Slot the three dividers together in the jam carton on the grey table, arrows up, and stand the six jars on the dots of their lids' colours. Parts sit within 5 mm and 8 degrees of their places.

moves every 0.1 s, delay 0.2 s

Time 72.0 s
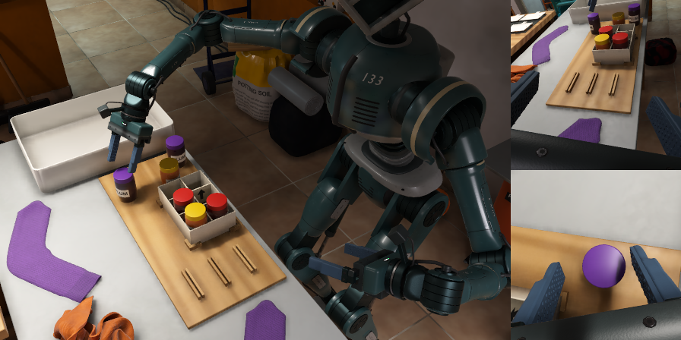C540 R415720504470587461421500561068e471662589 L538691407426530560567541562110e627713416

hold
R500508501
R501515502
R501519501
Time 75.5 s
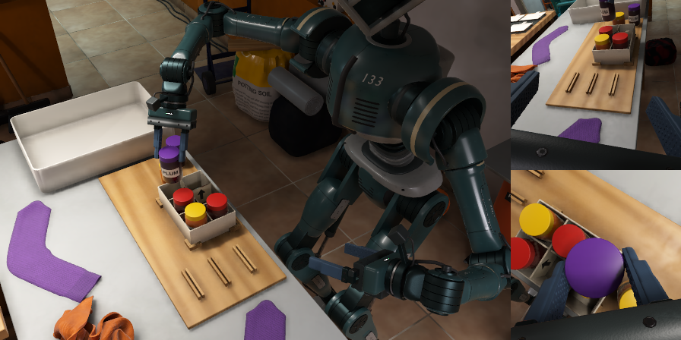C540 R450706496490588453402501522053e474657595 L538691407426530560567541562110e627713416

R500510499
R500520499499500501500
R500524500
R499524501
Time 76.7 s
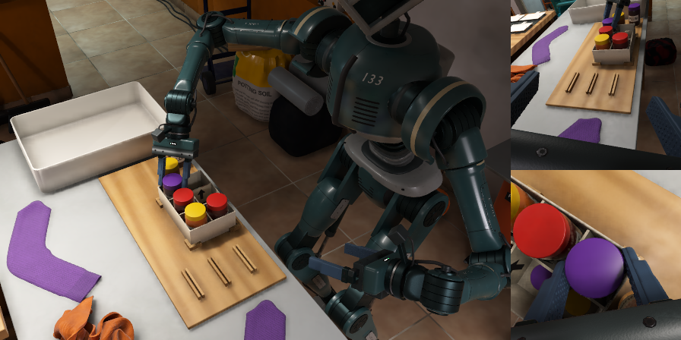C540 R449730496489587452402500522053e473665594 L538691407426530560567541562110e627713417

hold
hold
R500501500501500500511
hold
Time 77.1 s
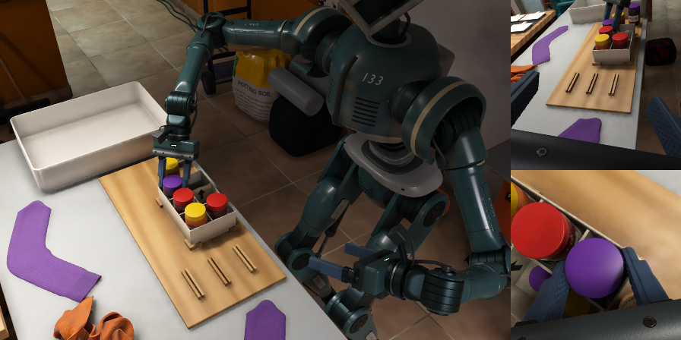C540 R450730496489587452402500522053e473665594 L538691407426530560567541562110e627713417

hold
hold
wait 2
R500487502500502500504
R499475505500506499500
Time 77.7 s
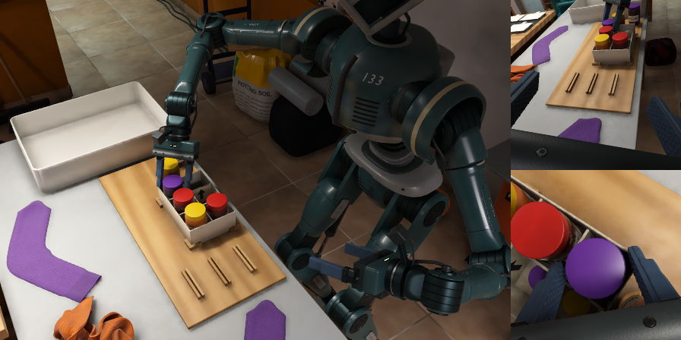C540 R450730496489587453402500522064e473665593 L538691407426530560567541562110e627713417

R498469517500511499500
R497472530500515500500
R495480541501517500500
R494489546501518499500
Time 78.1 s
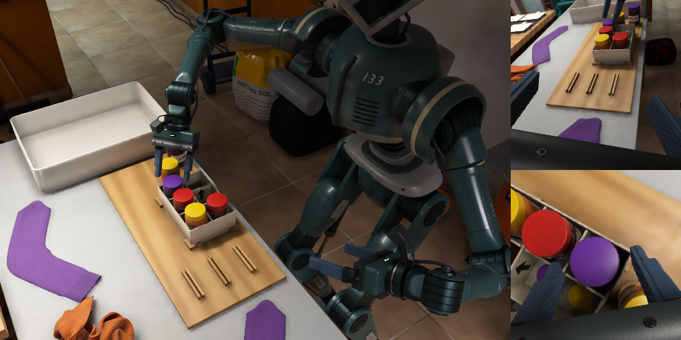C540 R449720501485588454406501533068e476661600 L538691407426530560567541562110e627713417

R495496549501518499500
R495500549501518500500
R495503549501518500500
R495506548501517499500
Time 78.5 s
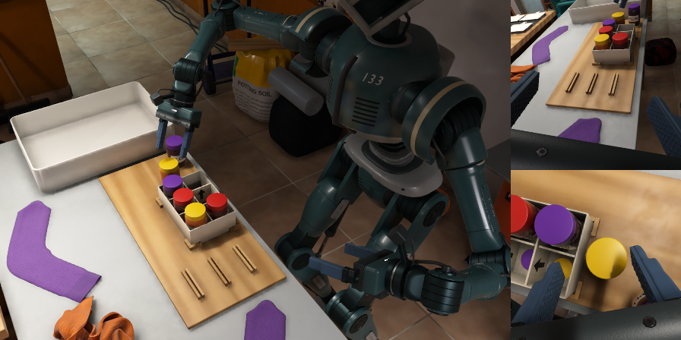C540 R447716521474588461418501557068e487659615 L538691407426530560567541562110e627713417

R496511537501514499500
R497514524501511500500
R499510511501506500500
hold
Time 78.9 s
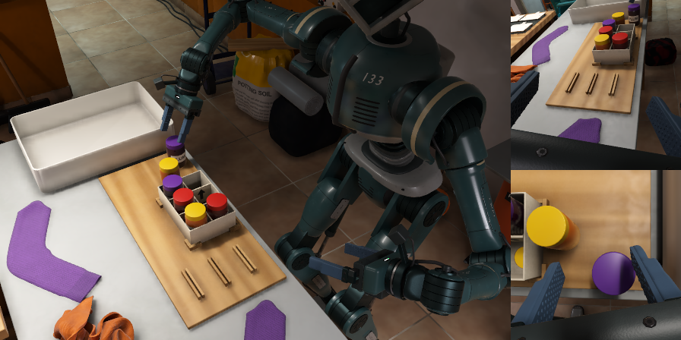C540 R445719539466589469433500574068e496658623 L538691407426530560567541562110e627713417

R500500501
hold
R500501500
R500507501
R501515502
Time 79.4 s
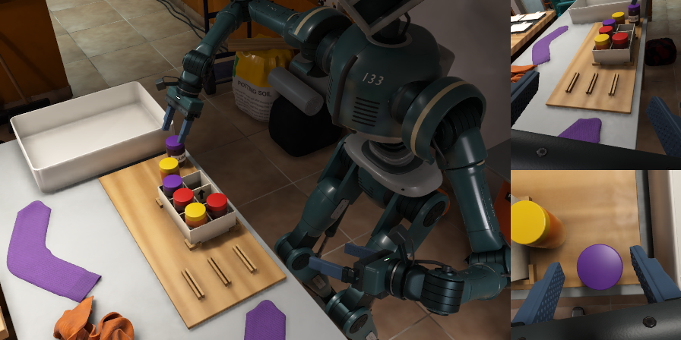C540 R445721540465589471435500576068e496658623 L538691407426530560567541562110e627713417

R501518502
R501518501
R500516500
R500512500
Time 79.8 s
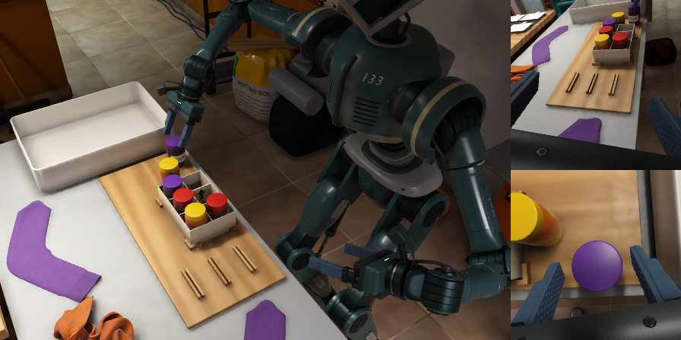C540 R445727541465589471435500576068e496659623 L538691407426530560567541562110e627713417

R500506500
hold
hold
R500500500500500500474
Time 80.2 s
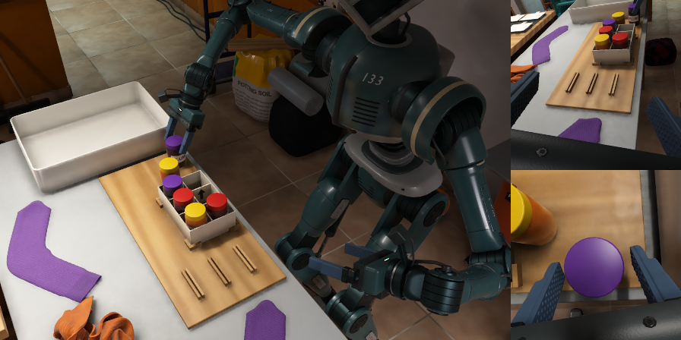C540 R445731541465589471435500576068e495659622 L538691407426530560567541562110e627713417

hold
hold
hold
R500500500
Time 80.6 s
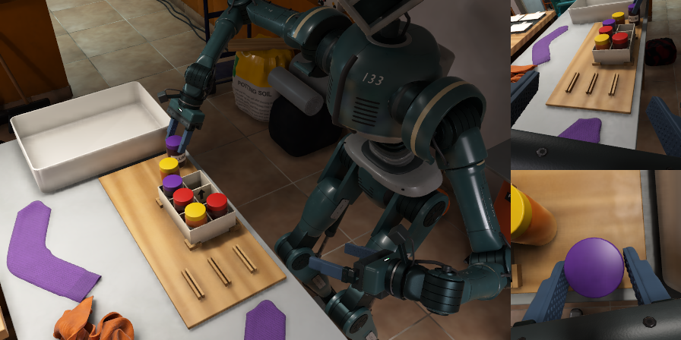C540 R445731541465589471435500576054e495659622 L538691407426530560567541562110e627713416

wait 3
R500485500500498500500
R501470498500495500500
R504455493500491500500
R508449487500487500500
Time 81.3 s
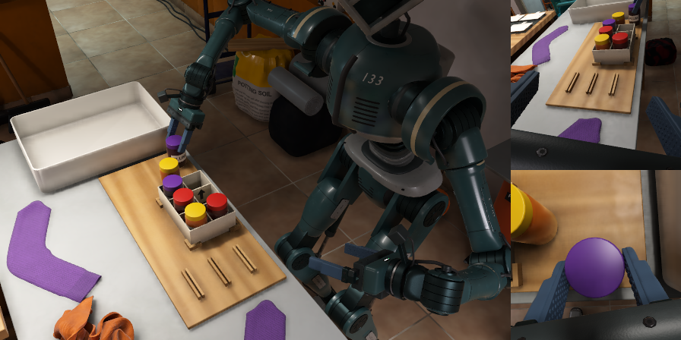C540 R445727541466589470434500575053e496659623 L538691407426530560567541562110e627713417

R513453476500485500500
R518463465500485500500
R522476456500485500500e475496478 Le501500500
R525487451500486500500
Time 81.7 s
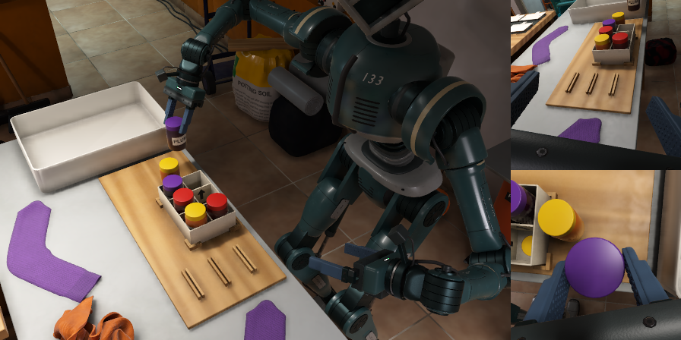C540 R449708534472589465421500561053e493657621 L538691407426530560567541562110e627713417

R526494449500486500500
R527499450500486499500
R526501450499485499500
R526502451499485500500e475499459
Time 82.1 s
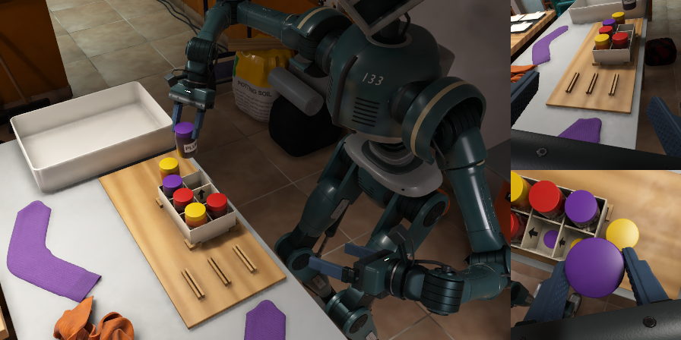C540 R460703513481590460410500543053e481656607 L538691407426530560567541562110e627713416

R521505460500488500500e480500464
R515507471500491500500e487501472
R508506485e494501486
hold
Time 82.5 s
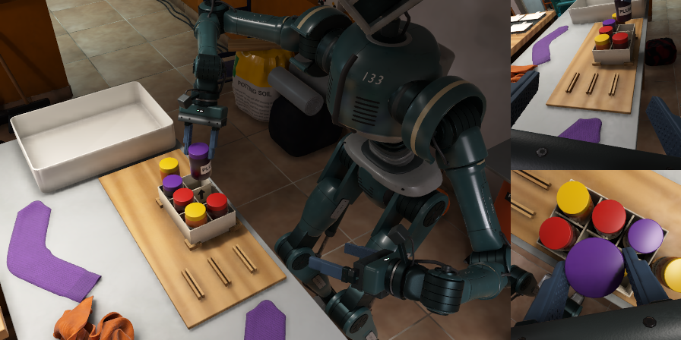C540 R470705494490590457403500524053e472657592 L538691407426530560567541562110e627713416

hold
hold
hold
hold
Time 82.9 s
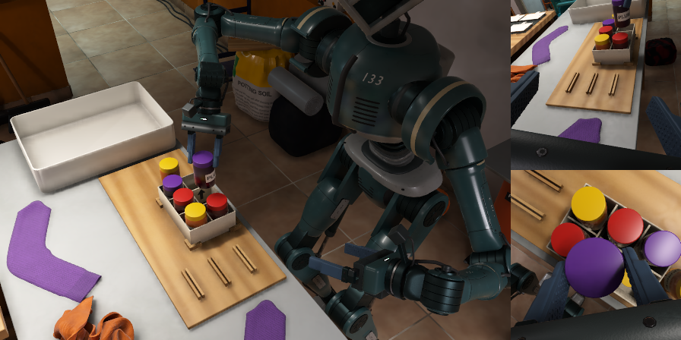C540 R471706491491590457403501522053e472656591 L538691407426530560567541562110e627713416

R500510500
R500522500500499500500
R501526500
R500523501
R500524501
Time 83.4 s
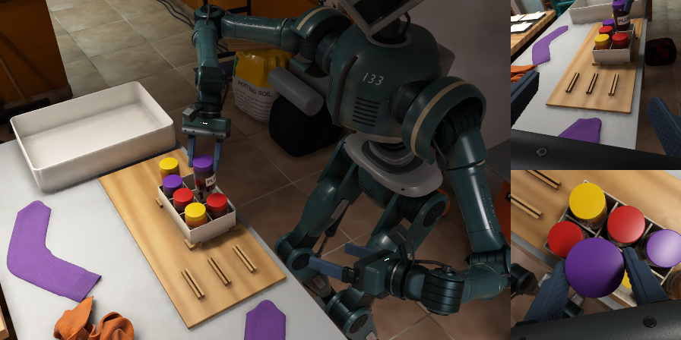C540 R471712491491590457402501522053e472660590 L538691407426530560567541562110e627713416

R500526500
R500526500
R500524500
R500517500
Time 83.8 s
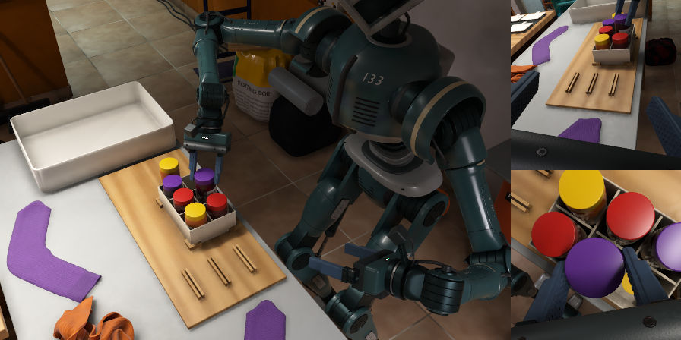C540 R471723491491590456402501521053e472664590 L538691407426530560567541562110e627713416

R500511500
R500504500
hold
hold
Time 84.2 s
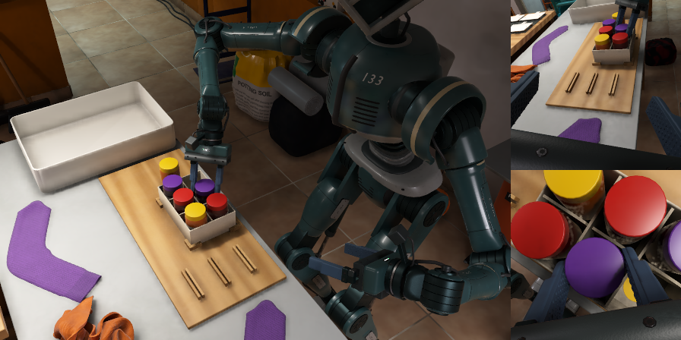C540 R471730491491589456402501522053e472667589 L538691407426530560567541562110e627713416

R500501500500500500511
hold
hold
hold
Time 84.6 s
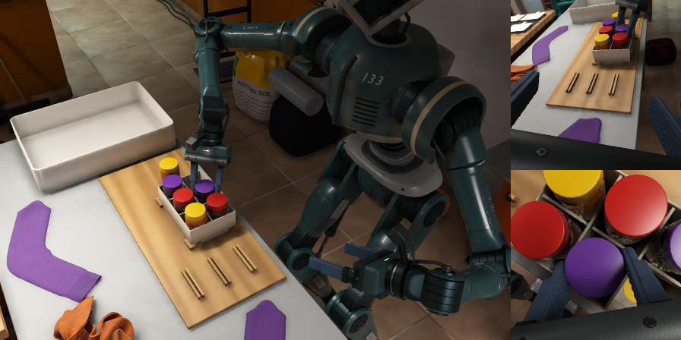C540 R471730491491589456402500521060e472667590 L538691407426530560567541562110e627713416

hold
hold
R500489500500501500504
R499476501500502500500e499486502
R495466505500504500500
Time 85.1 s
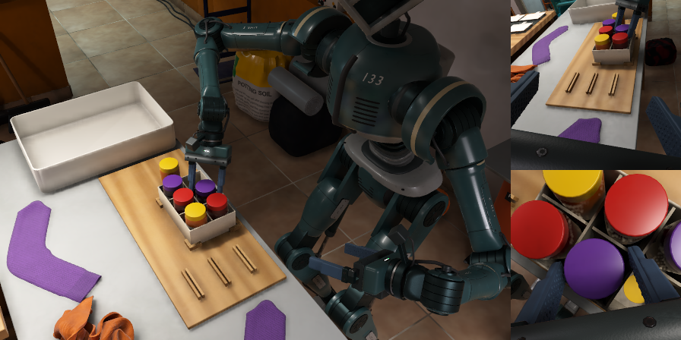C540 R471729491491589456402500522065e472666590 L538691407426530560567541562110e627713416

R489463511500505500500
R478473519500506500500
R468485526500506500500
R464495530500506500500
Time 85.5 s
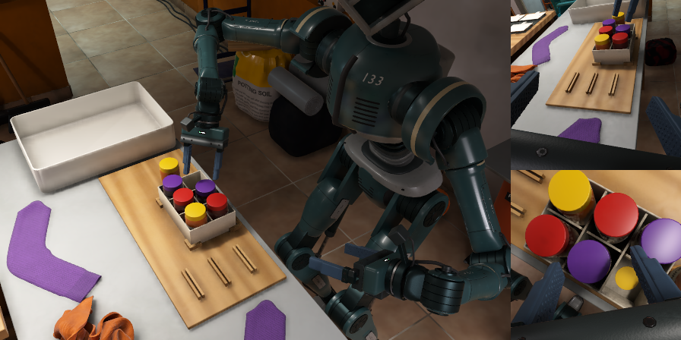C540 R466715496487589457404500529068e474660595 L538691407426530560567541562110e627713416

R464499531499506500500
R465505531500506500500
R467509529500506500500
R477515519500504501500
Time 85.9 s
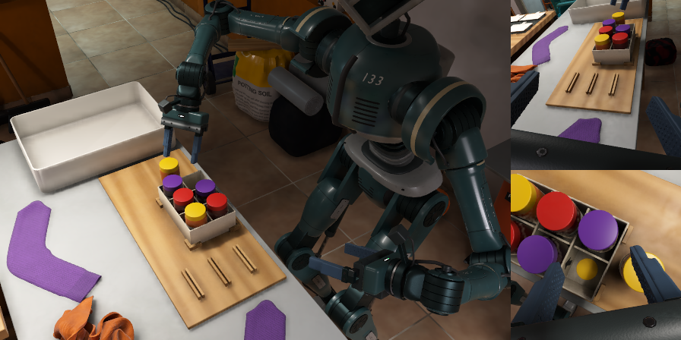C540 R451715509483589458407500537068e479660605 L538691407426530560567541562110e627713416

R488519510500503501500
R495514504
R498505501500501500500
R500500500
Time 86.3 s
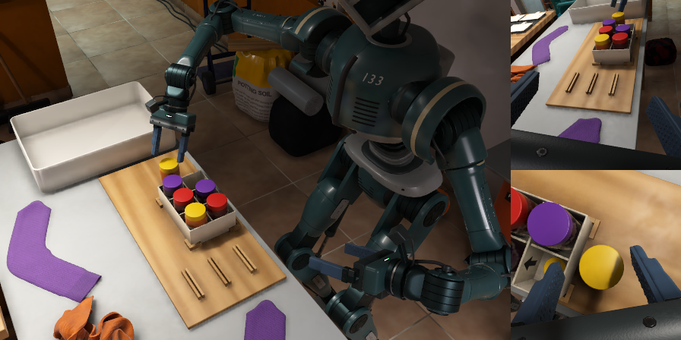C540 R444721515481589458409500542068e481661607 L538691407426530560567541562110e627713416

hold
R501502500
R501511501
R501521502
R501523501e498501497
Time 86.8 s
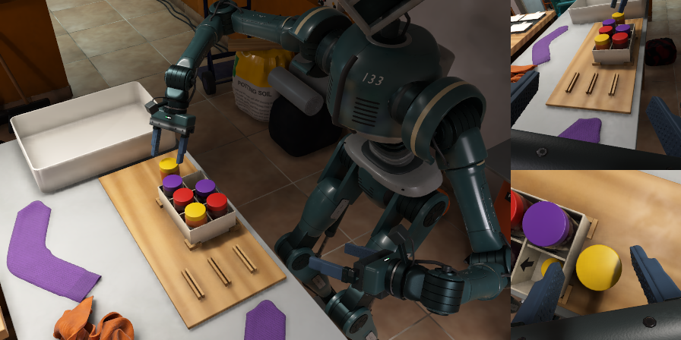C540 R444722515481589458409500542068e481662607 L538691407426530560567541562110e627713416

R501520500e498501497
R499511500
hold
hold
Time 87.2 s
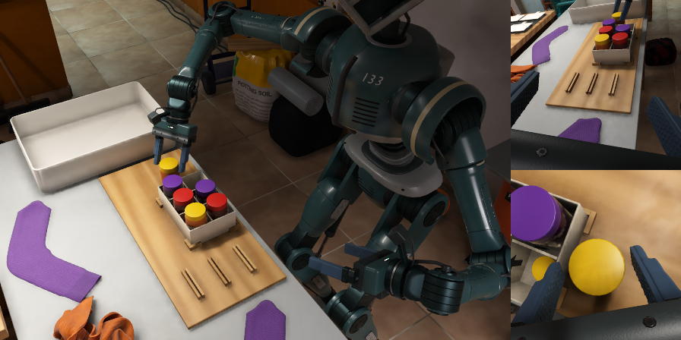C540 R445731515481589459409500542068e480663606 L538691407426530560567541562110e627713416

R501500500500500500474
hold
hold
hold
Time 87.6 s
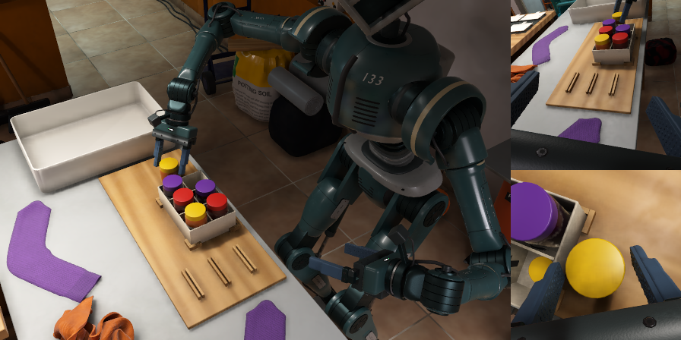C540 R444731515481589459409500542060e481663606 L538691407426530560567541562110e627713416

hold
hold
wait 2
R500487500501499500500
R501474499501498500500
